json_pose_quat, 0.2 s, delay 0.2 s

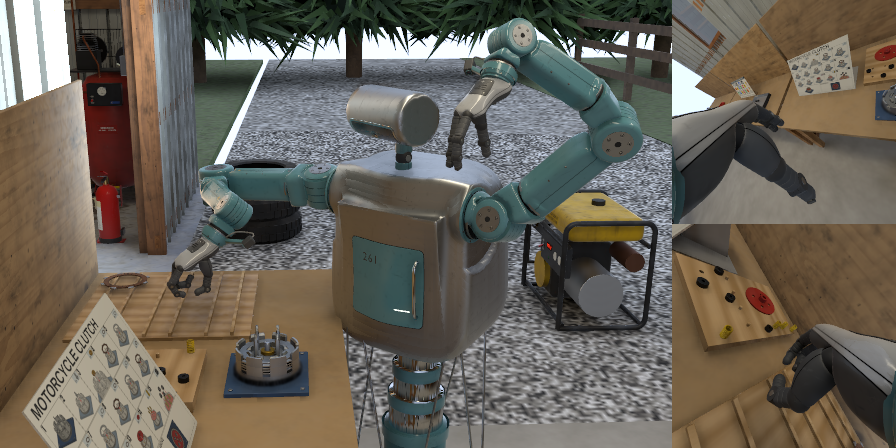R 442 -335 107, 7 -7 -100, 95 -31 9, 10, tips 18 29 107, 18 65 108, 6 44 74. L 325 306 496, 0 0 -100, -100 0 0, 96, tips 15 12 123, 21 -106 124, 4 -106 125. Base. Camera 1563 1000 776, -75 -60 -28, -63 78 0
{"right": {"position": [0.442, -0.335, 0.107], "rotation": [0.048, 0.811, 0.584, 0.008], "gripper": 0.010, "thumb": [0.018, 0.029, 0.107], "index": [0.018, 0.065, 0.108], "middle": [0.006, 0.044, 0.074]}, "left": {"position": [0.325, 0.306, 0.496], "rotation": [0.001, 0.707, -0.707, 0.000], "gripper": 0.096, "thumb": [0.015, 0.012, 0.123], "index": [0.021, -0.106, 0.124], "middle": [0.004, -0.106, 0.125]}, "base": [0.000, 0.000, 0.000]}

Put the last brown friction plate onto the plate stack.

{"right": {"position": [0.420, -0.423, 0.098], "rotation": [0.052, 0.892, 0.449, 0.004]}}
